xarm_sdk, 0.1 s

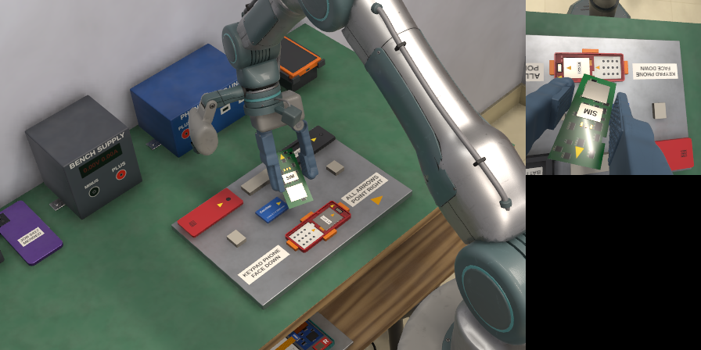R 534 -143 97, -36 23 -90, 45 89 5, 44. Camera -180 618 1173, 50 -50 -71, -77 -64 -9
arm.set_servo_cartesian([533.6, -143.3, 97.3, 176.7, -25.2, 154.5])
arm.set_gripper_position(420)

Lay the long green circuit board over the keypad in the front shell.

arm.set_servo_cartesian([526.7, -142.7, 92.6, 176.2, -28.9, 139.7])
arm.set_gripper_position(404)
